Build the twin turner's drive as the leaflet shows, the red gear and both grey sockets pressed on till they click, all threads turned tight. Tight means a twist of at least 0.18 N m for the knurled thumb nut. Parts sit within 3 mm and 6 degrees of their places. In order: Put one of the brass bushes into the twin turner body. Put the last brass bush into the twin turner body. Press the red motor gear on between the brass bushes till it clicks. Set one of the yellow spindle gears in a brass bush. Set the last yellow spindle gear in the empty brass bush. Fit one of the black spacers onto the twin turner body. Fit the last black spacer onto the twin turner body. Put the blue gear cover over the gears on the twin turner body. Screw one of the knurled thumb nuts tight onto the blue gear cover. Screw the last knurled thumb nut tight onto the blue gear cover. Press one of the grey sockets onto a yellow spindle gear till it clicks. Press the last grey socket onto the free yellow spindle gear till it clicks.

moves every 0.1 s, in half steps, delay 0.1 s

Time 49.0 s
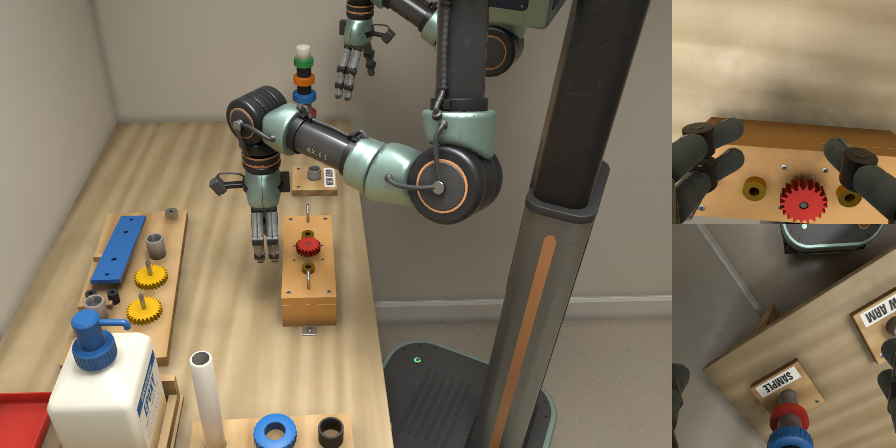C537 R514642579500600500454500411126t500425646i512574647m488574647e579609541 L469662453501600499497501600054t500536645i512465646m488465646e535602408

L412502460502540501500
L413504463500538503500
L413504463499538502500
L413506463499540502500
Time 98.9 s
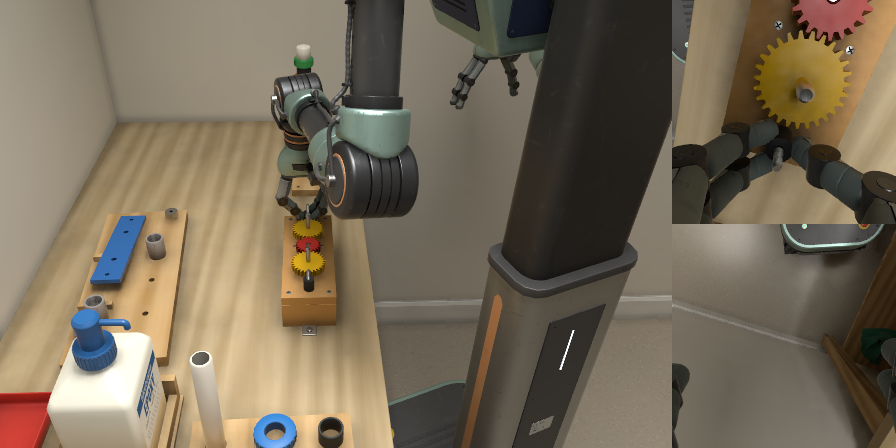C537 R584642561500600500408500461126t500425646i512574647m488574647e610609490 L487667483503600501404503471008t500513645i512488646m488488646e511602408

Lt500501500i500499500m500499500
Lt500502500i500498500m500498500
Lt500503500i500497500m500497500
Lt500504500i500496500m500496500
Lt500510500i500490500m500490500
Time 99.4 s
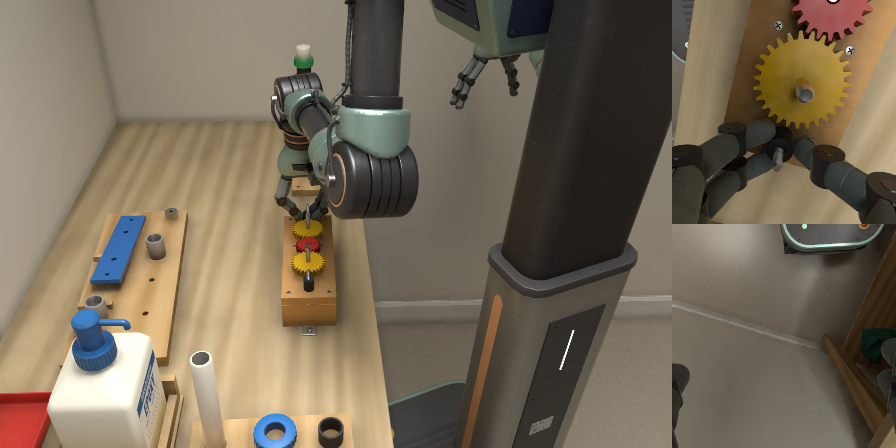C537 R584642561500600500408500461126t500425646i512574647m488574647e610609490 L487667483503600501404503471013t500515645i512485646m488486646e511602408

hold
hold
hold
L501496498
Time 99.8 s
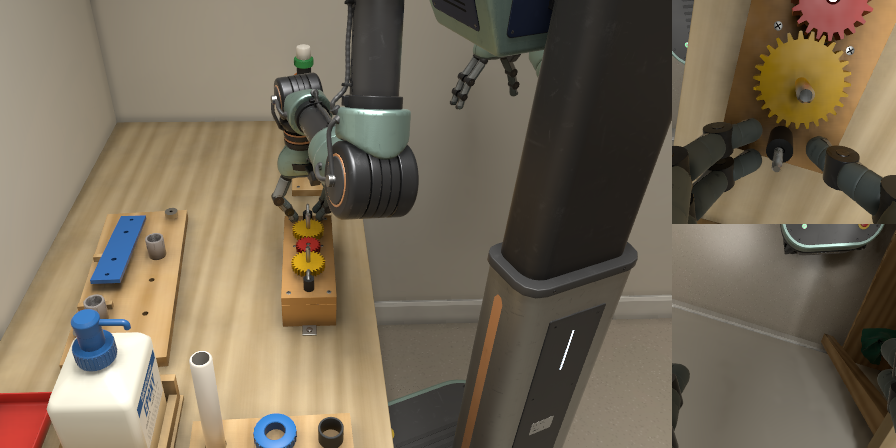C537 R584642561500600500408500461126t500425646i512574647m488574647e610609490 L487667483503600501404503471030t500524645i512477646m488477646e511602408

L501482498
L498462499
L489442498
L470434498
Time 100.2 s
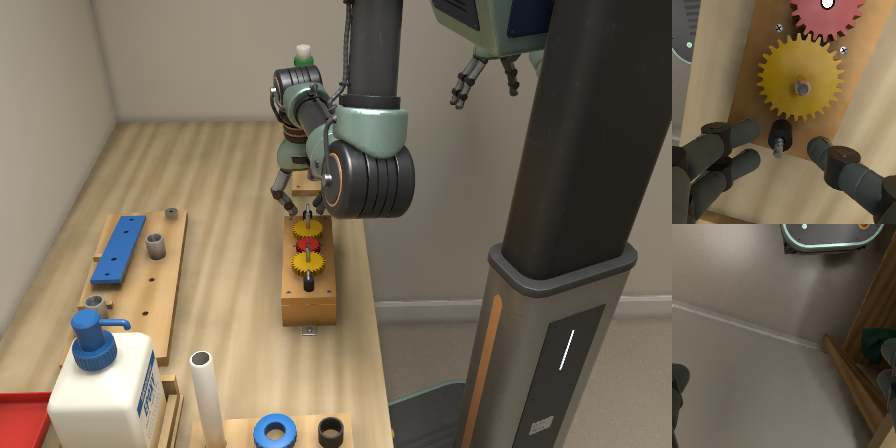C537 R584642561500600500408500461126t500425646i512574647m488574647e610609490 L487662483504600501404504471031t500525645i512476646m488476646e510601407

L440446495500504500500
L410464493497508500500
L395488493496508499500
L386504493496508499500
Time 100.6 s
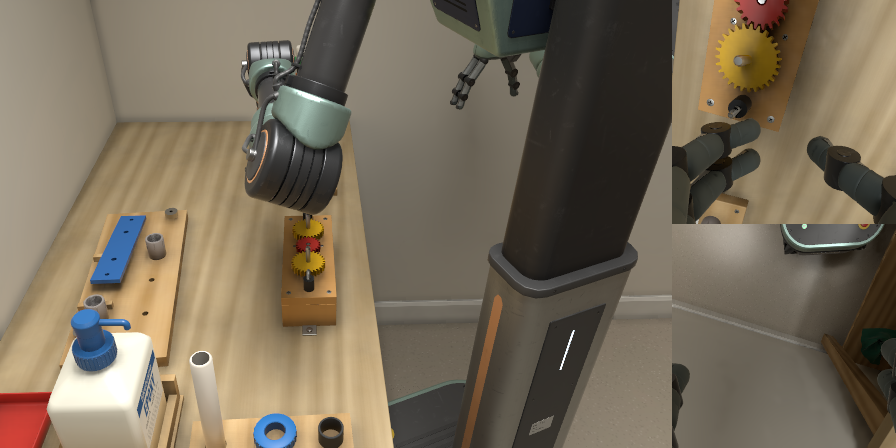C537 R584642561500600500408500461126t500425646i512574647m488574647e610609490 L473653483503600499403503474032t500525645i512476646m488476646e487596404

L387516492497510500500
L395520493497510500500
L395520493497508503500
L392522493497508503500
